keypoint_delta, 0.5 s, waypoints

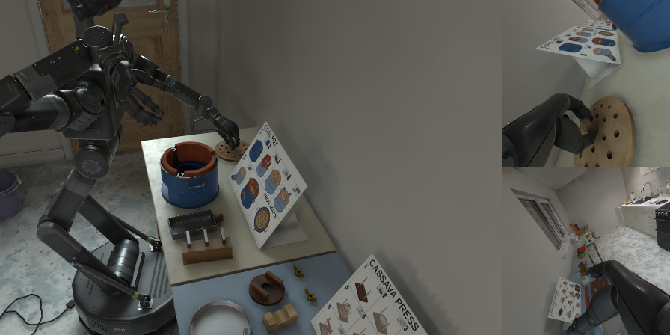R -177 517 930, 89 46 -8, -10 2 -99, 96, tips 15 -12 123, 21 106 124, 4 106 125, -13 107 122, -28 104 102. L -28 1159 1705, 43 90 -8, -61 36 71, 20, tips 15 -31 124, 24 -63 125, 6 -68 125, -10 -41 65, -22 -39 58. Base. Camera 1194, 3 60 80, 100 -5 0

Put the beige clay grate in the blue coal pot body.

R500500500500500500501500500t500500500 L490466500511494487489507513t502481493i498510497m500508498r500500494l501499496 B500500500
